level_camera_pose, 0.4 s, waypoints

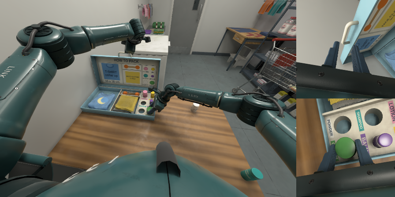R 13 496 397, -52 85 8, 16 1 99, 41. L -128 210 641, -38 58 72, -10 75 -66, 28. Base. Head 8 45. Camera 553, 0 71 71, 100 0 0
R503624349448585508516501599041 L468552410462558572490575434028 B500500500 E500500

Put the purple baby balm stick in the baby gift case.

R503625349448585508516501599037 E501500
